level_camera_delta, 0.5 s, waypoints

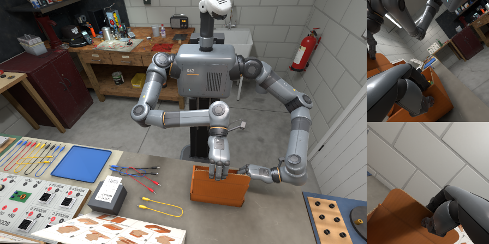R 105 568 306, -5 94 -33, -13 -34 -93, 0, tips 16 38 123, 24 52 124, 6 52 124, -13 53 121. L 238 769 403, -49 87 10, 85 50 -17, 4, tips 17 -37 121, 24 -58 125, 6 -58 125, -14 -59 121. Base. Camera 831, -3 70 71, 100 4 0

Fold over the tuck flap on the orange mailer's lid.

R500502504479500503501t505532483i499482491m500489494r500494497 L500507501500501501496t502472487i498524488m500513493r500505498 B500500500
